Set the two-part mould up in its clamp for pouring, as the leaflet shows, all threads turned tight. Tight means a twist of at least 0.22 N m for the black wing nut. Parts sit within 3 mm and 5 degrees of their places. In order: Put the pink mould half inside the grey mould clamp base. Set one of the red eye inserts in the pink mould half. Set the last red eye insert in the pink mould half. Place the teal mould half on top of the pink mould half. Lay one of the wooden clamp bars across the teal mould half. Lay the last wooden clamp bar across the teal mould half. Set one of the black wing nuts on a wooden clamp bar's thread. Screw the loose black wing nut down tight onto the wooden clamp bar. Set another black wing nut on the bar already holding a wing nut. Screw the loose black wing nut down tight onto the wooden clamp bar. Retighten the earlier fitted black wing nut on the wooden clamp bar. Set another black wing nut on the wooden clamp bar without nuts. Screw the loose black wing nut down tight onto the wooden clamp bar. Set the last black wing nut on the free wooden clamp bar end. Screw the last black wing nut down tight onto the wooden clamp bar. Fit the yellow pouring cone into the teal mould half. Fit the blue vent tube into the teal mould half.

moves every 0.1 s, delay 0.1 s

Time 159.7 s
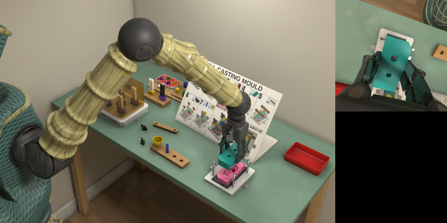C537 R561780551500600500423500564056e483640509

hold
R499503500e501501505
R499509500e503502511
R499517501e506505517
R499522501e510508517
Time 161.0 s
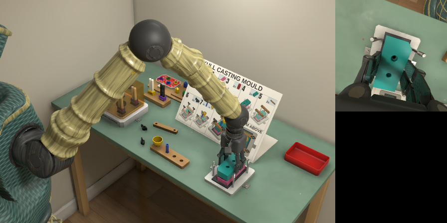C537 R560794551500600500423500564056e489645517

R499502501
hold
hold
R499500500500500500511
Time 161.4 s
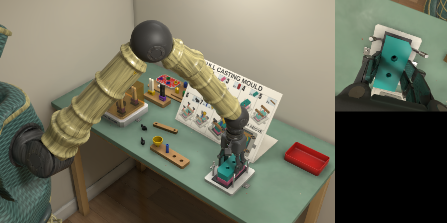C537 R561796551500600500423500564056e490646518

hold
hold
hold
hold
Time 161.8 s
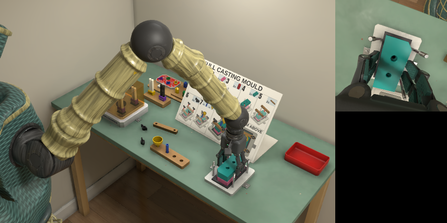C537 R560796551500600499423500564067e490646518

hold
R500494500
R499489500
R498485501
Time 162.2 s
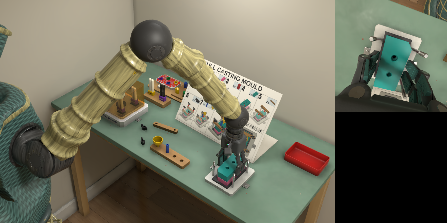C537 R561794551500600500423500564067e490645518

R497484503500502500500
R493482508500505500500
R488481514500508500500
R480481522500513500500
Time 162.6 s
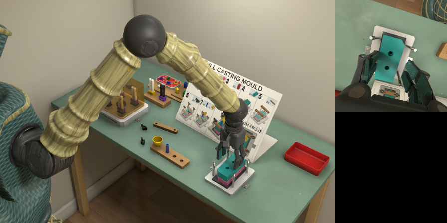C537 R559788553500600500427500568067e485642518

R473482529500517500500
R471487532500518500500
R472491532500518500475
R470495534501519501500
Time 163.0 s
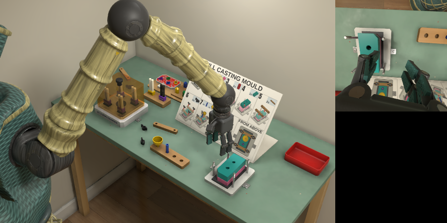C537 R548781566501600499445501584067e474635530

R467497538501521501500
R464501541500522501500
R463503542500523500500
R463505541500523500500
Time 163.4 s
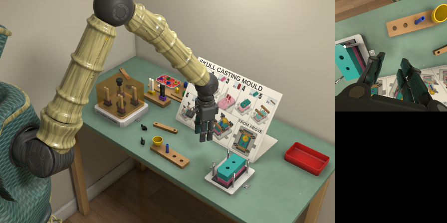C537 R534781582500600499474501597042e462633547

R464505540501523500500
R464505541501523501500
R464506540501522501500
R467507538501521501500
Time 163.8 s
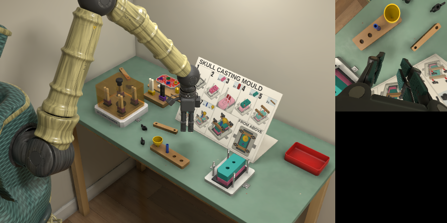C537 R519783600500600500509500600042e447634566

R470507534500519500500
R472509532500518500500
R473512530501517500500
R478517525501514501500
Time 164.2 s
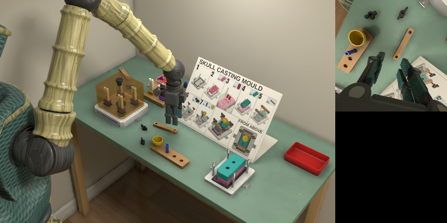C537 R506787614500600499537501593042e433638581

R483521519501511501500
R488519514
R491514510500502500500
R494508506
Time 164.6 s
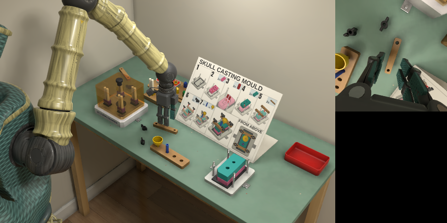C537 R499795622500600500549500587042e429643590

R497505503
R499502501
hold
hold
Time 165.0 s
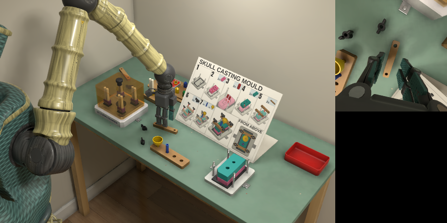C537 R498797623500600500549500587042e429645592

hold
hold
R500501500
R500501499
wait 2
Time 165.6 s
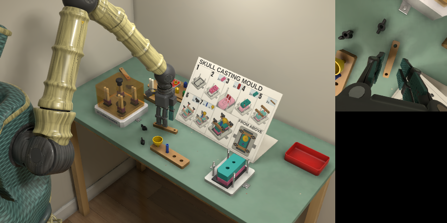C537 R498797623500600500549500587042e429645592

hold
R500503500
R500507500
R501512499
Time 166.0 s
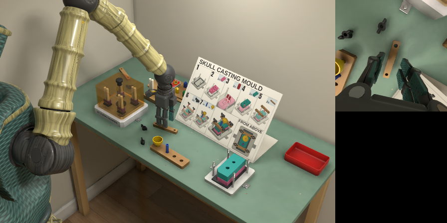C537 R498798623500600500549500587042e430645592

R501516499
R501515499501499500500
R500512500
R500507500500500500500
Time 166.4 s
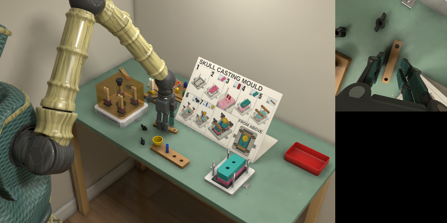C537 R499804623500600500548500587042e434648594

R499504500
hold
hold
R500500500500500500460
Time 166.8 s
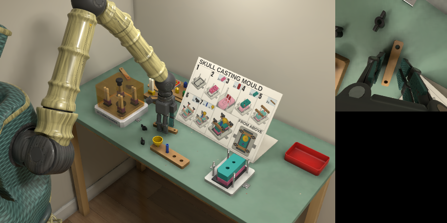C537 R498806623500600500549500587042e436649595

R500500500500500500460
R500500500500500500463
hold
hold
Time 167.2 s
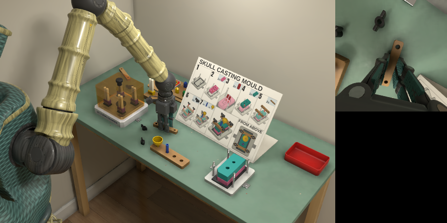C537 R498806623500600500549500587019e436649595

hold
R500495500
R501490499
R505483495
R510478490500501500500
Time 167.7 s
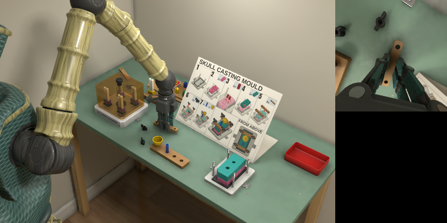C537 R499803622500600500549500587019e435648594

R517474485500502500500
R521473481500502500500
R525476478500502500500
R528481475500502500500
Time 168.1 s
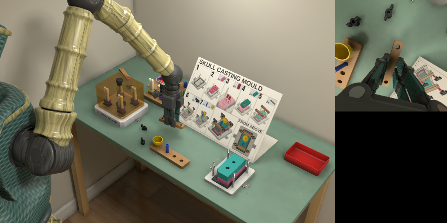C537 R506792615500600501551500586019e434643588

R533485472499503500500
R536486468499503500500
R538485467499503499500
R539485465500503499500
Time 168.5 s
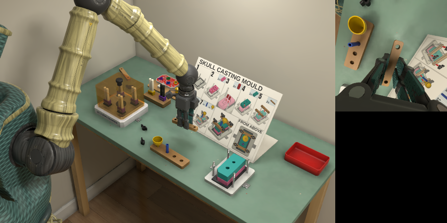C537 R521786603499600500554500584019e441640580

R540486465500503499500
R540487465500503500500
R540487465499504500500
R540488465499504499500
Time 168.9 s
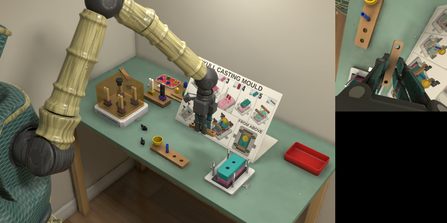C537 R538780588499600501558500581019e451638572

R538489466499503499500
R537492467500503499500
R537495468500503500500
R535498469500503500500
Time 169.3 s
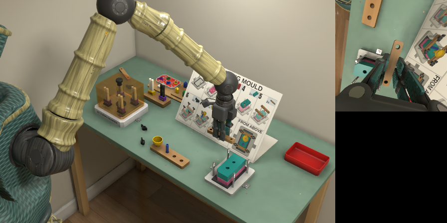C537 R554776573500600500562500578019e462639564

R529502474
R523506480500502499500
R515509487
R509511491
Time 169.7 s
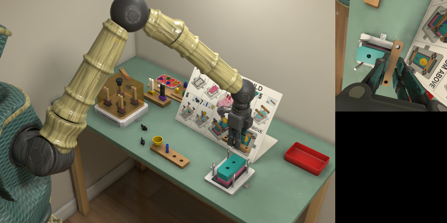C537 R566777562499600501565500576019e472643558

R506508495
R503504497
hold
hold
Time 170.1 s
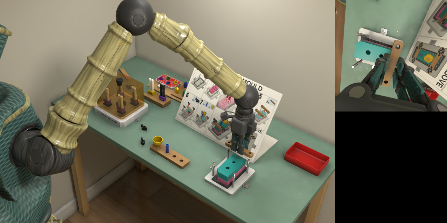C537 R569781560500600500565500576019e476645557

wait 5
R499499501
hold
hold
hold
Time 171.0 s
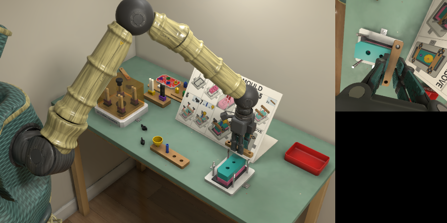C537 R569781561500600500565500576019e476645557

R500503499
R501506498
R501508498
R500507499
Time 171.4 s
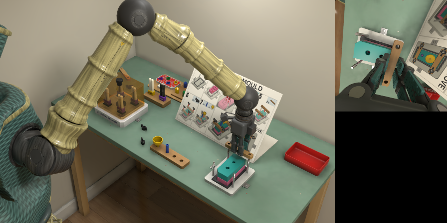C537 R569782560500600500565500576019e477646557

R499506500
R499506500
R500507500
R500509500
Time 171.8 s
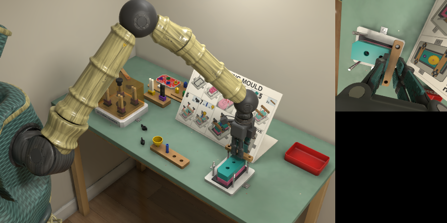C537 R569785560500600500565500576019e479647557

R499509500
R499508500
R499506501
R499504501
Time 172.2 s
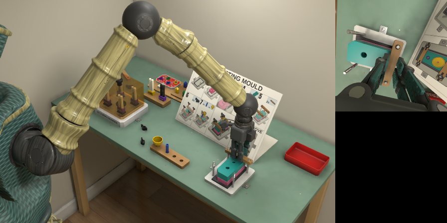C537 R569789560500600500565500576019e481649557

hold
hold
R500500499500500500511
hold
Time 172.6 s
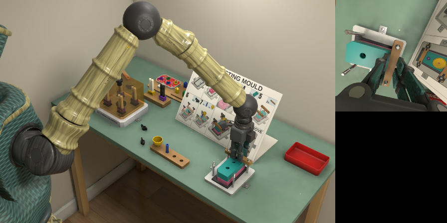C537 R569790560500600500565500576020e481649558

hold
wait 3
R499495501
R499489501
R496484504500498500500
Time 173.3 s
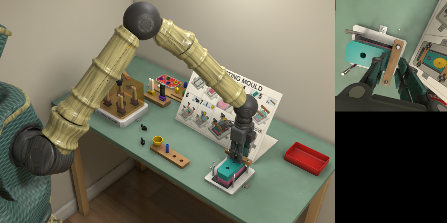C537 R569790560500600500565500576030e481649557

R493481509500495500500
R487483517500492500500
R481486525499488500500
R474488535499484500500
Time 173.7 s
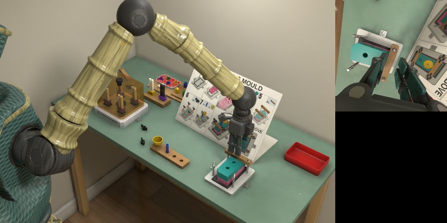C537 R566783564500600501559500580030e476645558

R469489543500480500500
R466491545500478500500
R465493546500478500500
R466494547500479500500
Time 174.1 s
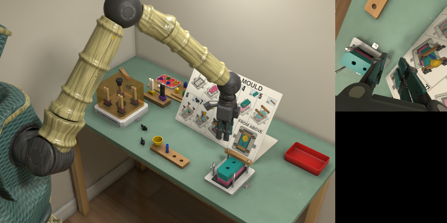C537 R554778581500600500535500594030e466640561

R466494548501479500500
R465495547501478501500e481496509
R466495546500478501512e483497510
R466495547500478500500
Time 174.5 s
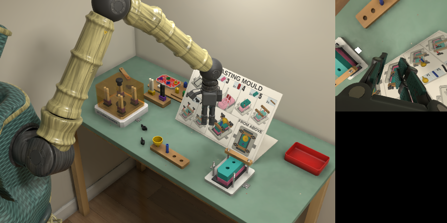C537 R539776601500600500503500600030e457638566

R466495547500478500500
R466495546501478501500
R466495547501478501500
R466495547500479500500
